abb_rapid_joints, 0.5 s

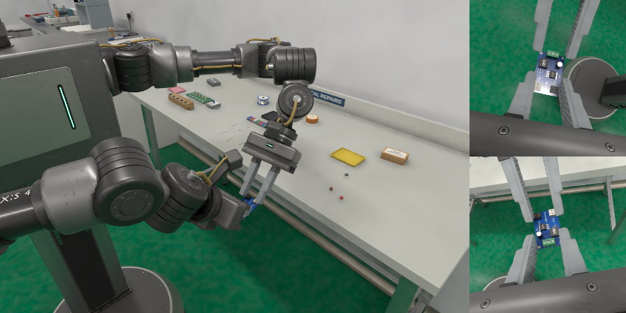R joints 85 -10 -79 67 -55 15 -111, 479 261 138, -22 73 -64, 97 22 -8, 28. L joints 81 70 -71 113 -67 25 -114, 467 311 132, 9 -64 -77, -97 -22 8, 29. Torso joints 701. Camera 827 -25 538, -66 53 -54, 64 77 -2
T_ROB_R: MoveAbsJ [84.6,-10.1,-79.4,67.3,-54.6,14.9,-110.5], vmax, fine, tool0;
T_ROB_R: g_MoveTo 28.1;
T_ROB_L: MoveAbsJ [81.3,69.6,-71.3,113.3,-67.5,25.0,-114.3], vmax, fine, tool0;
T_ROB_L: g_MoveTo 29.2;
Set_torso [701.3];

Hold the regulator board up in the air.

T_ROB_R: MoveAbsJ [84.2,-10.3,-79.7,67.1,-54.3,14.6,-110.7], vmax, fine, tool0;
T_ROB_R: g_MoveTo 0.1;
T_ROB_L: g_MoveTo 0.0;
